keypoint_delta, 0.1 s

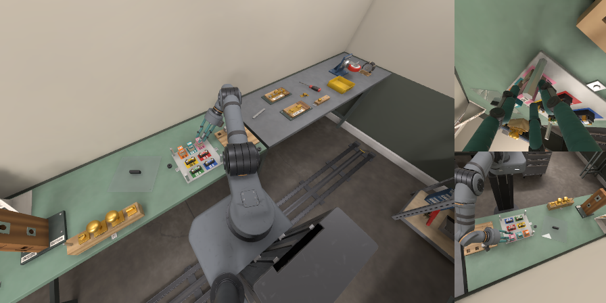R -169 788 641, -54 75 -38, 73 64 25, 41. Base. Camera 841, 0 82 57, 100 0 0

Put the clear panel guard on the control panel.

R502465497499499497505505503
